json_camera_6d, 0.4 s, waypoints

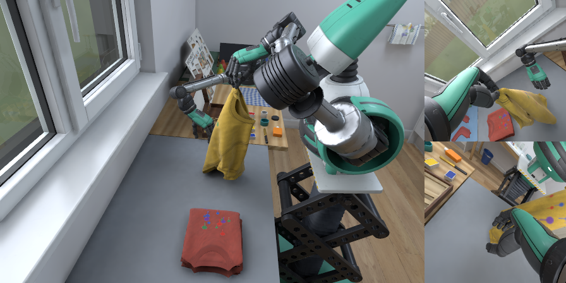R -36 -20 1209, -4 83 56, 97 16 -17, 46, tips 15 16 124, 22 77 125, 4 77 125, -12 78 122, -28 80 109. L 81 -187 904, -20 81 55, 98 20 6, 0, tips 15 -44 121, 16 -59 126, 5 -57 126, -12 -50 122, -28 -52 109. Base. Camera 783, 4 -83 -56
{"right": {"position": [-0.036, -0.020, 1.209], "rotation": [0.229, -0.539, 0.811, 0.973, 0.162, -0.167], "gripper": 0.046, "thumb": [0.015, 0.016, 0.124], "index": [0.022, 0.077, 0.125], "middle": [0.004, 0.077, 0.125], "ring": [-0.012, 0.078, 0.122], "little": [-0.028, 0.080, 0.109]}, "left": {"position": [0.081, -0.187, 0.904], "rotation": [0.065, -0.554, 0.830, 0.978, 0.199, 0.056], "gripper": 0.000, "thumb": [0.015, -0.044, 0.121], "index": [0.016, -0.059, 0.126], "middle": [0.005, -0.057, 0.126], "ring": [-0.012, -0.050, 0.122], "little": [-0.028, -0.052, 0.109]}, "base": [0.000, 0.000, 0.000]}

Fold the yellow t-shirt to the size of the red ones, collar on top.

{"right": {"position": [-0.036, -0.020, 1.209], "rotation": [0.229, -0.539, 0.811, 0.973, 0.163, -0.167], "gripper": 0.046, "thumb": [0.015, 0.016, 0.124], "index": [0.021, 0.077, 0.125], "middle": [0.004, 0.077, 0.125], "ring": [-0.013, 0.077, 0.122], "little": [-0.028, 0.080, 0.109]}, "left": {"position": [0.075, -0.146, 0.882], "rotation": [0.065, -0.553, 0.831, 0.972, 0.224, 0.073], "gripper": 0.000, "thumb": [0.019, -0.070, 0.108], "index": [0.020, -0.037, 0.117], "middle": [0.004, -0.046, 0.121], "ring": [-0.012, -0.051, 0.122], "little": [-0.028, -0.053, 0.109]}, "base": [0.000, 0.000, 0.000]}
